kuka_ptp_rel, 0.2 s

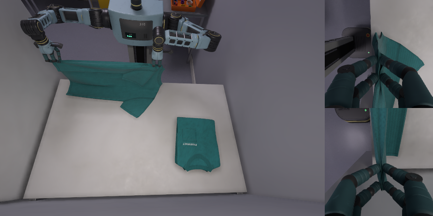R joints -60 71 83 119 92 -115 11, 295 -483 266, -1 0 -100, 100 0 -1, 1, tips 18 -4 131, 19 13 132, -19 14 131, -19 -3 131. L joints 101 50 -81 137 -71 97 89, 295 127 266, -2 0 -100, 100 0 -2, 0, tips 19 7 132, 19 -10 132, -19 -8 132, -19 9 132. Torso joints 710. Base. Camera 984 83 1056, -43 9 -90, 2 100 9

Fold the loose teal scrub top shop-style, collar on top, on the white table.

R: PTP_REL {A1 2.74, A2 2.56, A3 -5.35, A4 -2.52, A5 -1.00, A6 0.90, A7 0.26}
R: GRIP(0.0)
L: PTP_REL {A1 -1.55, A2 -0.47, A3 -1.51, A4 -2.38, A5 -1.89, A6 -0.54, A7 -2.19}
L: GRIP(0.0)
SET_torso({t1 -1.0})
